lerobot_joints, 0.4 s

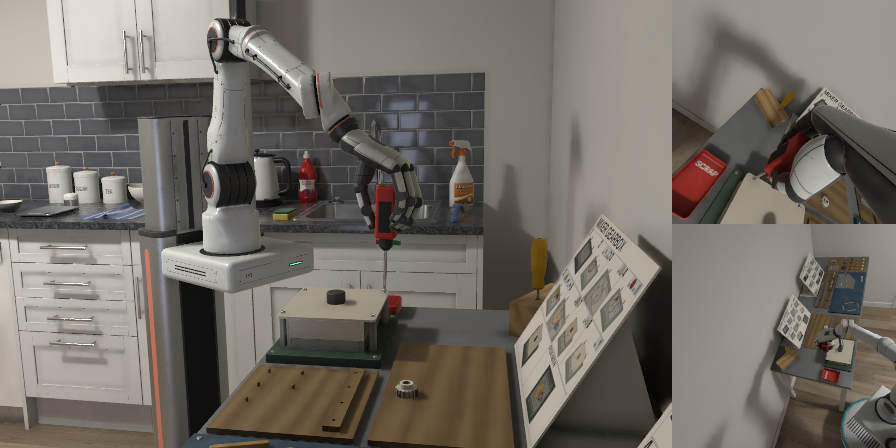R joints 13 2 113 24 49 -80, 593 -20 234, 0 -1 -100, 86 51 0, 35, tips 22 39 176, 30 95 178, 6 95 178, -17 88 173, -39 91 155. Torso joints 554. Base. Camera 1460 -1108 471, -67 72 -17, 74 68 -2
{"j1.pos": 13.5, "j2.pos": 2.2, "j3.pos": 113.2, "j4.pos": 24.5, "j5.pos": 49.2, "j6.pos": -80.2, "grip.pos": 26, "thumb_x.pos": 21.9, "thumb_y.pos": 38.7, "thumb_z.pos": 175.7, "index_x.pos": 29.6, "index_y.pos": 95.3, "index_z.pos": 178.3, "middle_x.pos": 5.5, "middle_y.pos": 94.9, "middle_z.pos": 178.2, "ring_x.pos": -17.4, "ring_y.pos": 88.1, "ring_z.pos": 172.6, "little_x.pos": -39.4, "little_y.pos": 90.8, "little_z.pos": 155.0, "t1.pos": 553.7, "forward.pos": 0.0, "left.pos": 0.0, "turn_left.pos": 0.0}

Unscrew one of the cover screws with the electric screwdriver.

{"j1.pos": 13.7, "j2.pos": 1.5, "j3.pos": 112.8, "j4.pos": 23.3, "j5.pos": 50.6, "j6.pos": -79.9, "grip.pos": 15, "thumb_x.pos": 25.8, "thumb_y.pos": 75.6, "thumb_z.pos": 162.8, "index_x.pos": 28.8, "index_y.pos": 71.9, "index_z.pos": 171.2, "middle_x.pos": 6.0, "middle_y.pos": 81.6, "middle_z.pos": 173.8, "ring_x.pos": -17.4, "ring_y.pos": 89.0, "ring_z.pos": 172.7, "little_x.pos": -39.3, "little_y.pos": 90.8, "little_z.pos": 155.0, "t1.pos": 553.1, "forward.pos": 0.1, "left.pos": 0.2, "turn_left.pos": 0.0}
